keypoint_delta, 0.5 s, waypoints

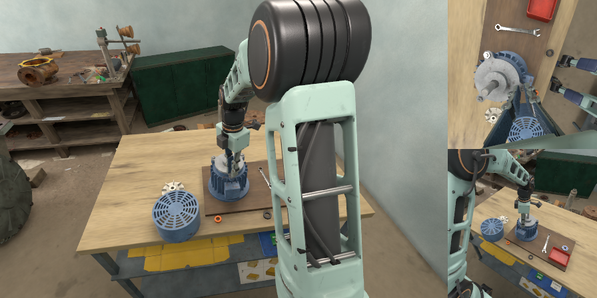R 29 531 511, 2 100 -1, 62 -2 -79, 12. Base. Head -7 40. Camera 710, 0 65 76, 100 0 0

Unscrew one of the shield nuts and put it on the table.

R499501500475500474520500523 B500500500 E500499
